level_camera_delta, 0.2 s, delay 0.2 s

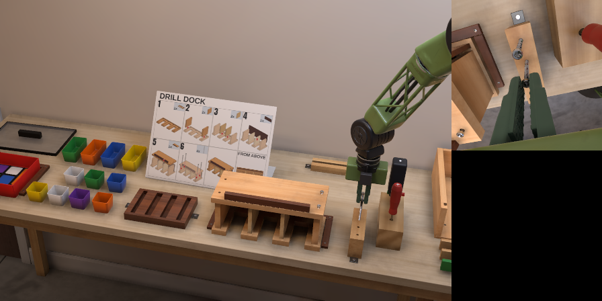R 403 1092 1476, 0 100 1, 97 0 -25, 9. Base. Camera 1224, 0 53 85, 100 -1 0

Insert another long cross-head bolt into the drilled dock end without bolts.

R500468500500500500491
